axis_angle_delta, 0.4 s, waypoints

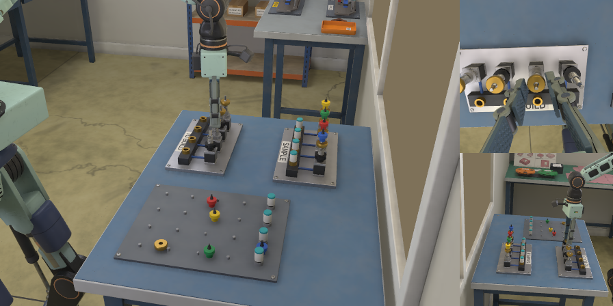R 467 333 98, 1 1 -100, 34 -94 0, 30. Base. Camera 863 -750 673, -27 82 -51, 95 31 0

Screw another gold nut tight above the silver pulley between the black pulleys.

position: 0.0 0.0 0.1; rotation: -0.01 -0.01 1.00 6.9; gripper: 3.5
base: 0.0 0.0 0.0
